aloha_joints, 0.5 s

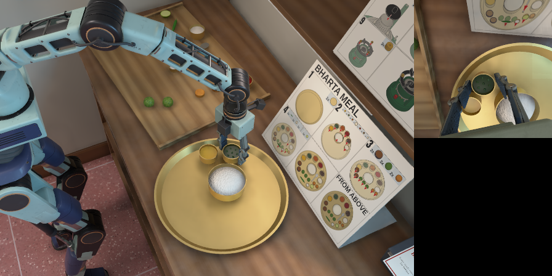R joints 33 61 7 68 -7 52 -45, 582 -298 37, 1 1 -100, 34 -94 -1, 65. Torso joints 407. Base. Camera 181 -1020 1151, 25 56 -79, 91 -41 -1
[0.569, 1.066, 0.122, 1.179, -0.117, 0.902, -0.784, 0.47, 0.407, 0.000, 0.000, 0.000]

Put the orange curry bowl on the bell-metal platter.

[0.533, 0.933, 0.155, 1.327, -0.140, 0.888, -0.707, 0.47, 0.407, 0.000, 0.000, 0.000]
